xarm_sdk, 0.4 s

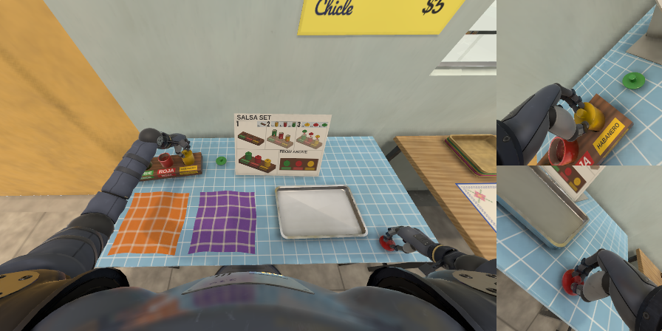R 243 -551 27, 1 0 -100, 98 18 1, 8, tips 15 34 124, 24 58 126, 5 57 125, -10 40 60, -21 39 54. L 626 303 111, 0 0 -100, -98 18 0, 26, tips 15 -26 124, 23 -68 124, 6 -65 124, -10 -41 62, -21 -40 56. Base. Head 0 55. Camera 121 0 721, 57 0 -82, 0 -100 0
right.set_servo_cartesian([242.8, -551.4, 27.2, 179.6, 0.1, 100.2])
right.set_gripper_position(75)
right.move_thumb(15.1, 34.3, 124.2)
right.move_index(24.1, 58.3, 125.9)
right.move_middle(5.4, 57.2, 124.9)
right.move_ring(-9.5, 39.9, 59.8)
right.move_little(-20.8, 39.5, 54.5)
left.set_servo_cartesian([626.1, 302.8, 110.6, -180.0, 0.2, -100.1])
left.set_gripper_position(227)
left.move_thumb(15.1, -25.6, 123.7)
left.move_index(23.4, -67.8, 124.1)
left.move_middle(6.3, -64.7, 123.8)
left.move_ring(-9.9, -40.6, 61.9)
left.move_little(-21.2, -39.9, 55.5)
base.move(0.0, 0.0, 0.0)
head.move(-0.1, 55.1)

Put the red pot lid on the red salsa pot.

right.set_servo_cartesian([263.6, -518.4, 67.7, 179.8, 0.0, 102.7])
right.set_gripper_position(0)
right.move_thumb(16.3, 51.4, 119.0)
right.move_index(22.2, 49.2, 122.6)
right.move_middle(5.4, 50.0, 121.4)
right.move_ring(-9.5, 40.9, 57.4)
right.move_little(-21.0, 40.5, 52.1)
left.set_servo_cartesian([628.1, 302.1, 130.7, -179.8, 0.2, -100.1])
left.set_gripper_position(182)
left.move_thumb(15.6, -28.7, 123.4)
left.move_index(23.3, -67.1, 124.1)
left.move_middle(6.3, -66.7, 124.3)
left.move_ring(-9.9, -41.5, 61.1)
left.move_little(-21.1, -40.4, 55.2)
base.move(0.1, 0.0, 0.0)
